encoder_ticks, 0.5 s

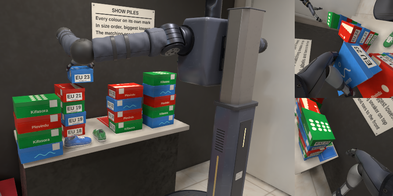R joints 75 82 -64 136 77 -67 22, 424 -267 366, 7 -11 -99, 85 53 0, 96, tips 15 -25 116, 21 118 116, 4 120 117, -12 119 113, -27 112 96. L joints 59 70 -47 84 111 -72 -103, 575 407 341, 57 2 -82, 12 99 10, 96, tips 17 16 121, 21 -111 120, 4 -108 124, -13 -108 121, -28 -104 102. Torso joints 655. Base. Camera -664 855 508, 78 -57 -23, -58 -81 4
2902,2981,1323,3592,2922,1282,2295,96,15,-25,116,21,118,116,4,120,117,-12,119,113,-27,112,96,2719,2844,1511,3000,3311,1225,871,96,17,16,121,21,-111,120,4,-108,124,-13,-108,121,-28,-104,102,655,0,0,2048

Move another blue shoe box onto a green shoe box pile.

2902,2982,1323,3592,2924,1282,2295,96,15,-25,116,21,119,116,4,120,117,-12,119,113,-28,114,94,2777,2781,1492,3122,3355,1132,856,96,12,6,123,21,-105,122,4,-100,126,-13,-103,122,-28,-103,103,655,0,0,2048
